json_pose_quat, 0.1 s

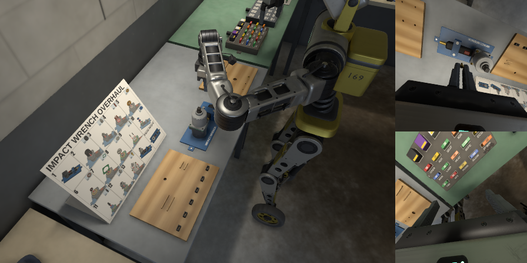R 329 -431 189, 0 0 -100, -50 -87 0, 110. L 413 209 208, 0 0 -100, -11 99 0, 8. Base. Camera 131 927 911, 25 -56 -79, -91 -41 0
{"right": {"position": [0.329, -0.431, 0.189], "rotation": [0.002, -0.966, 0.259, -0.001], "gripper": 0.110}, "left": {"position": [0.413, 0.209, 0.208], "rotation": [0.002, 0.055, -0.998, 0.002], "gripper": 0.008}, "base": [0.000, 0.000, 0.000]}

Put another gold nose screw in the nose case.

{"left": {"position": [0.424, 0.250, 0.208], "rotation": [-0.002, 0.133, -0.991, 0.000], "gripper": 0.000}}
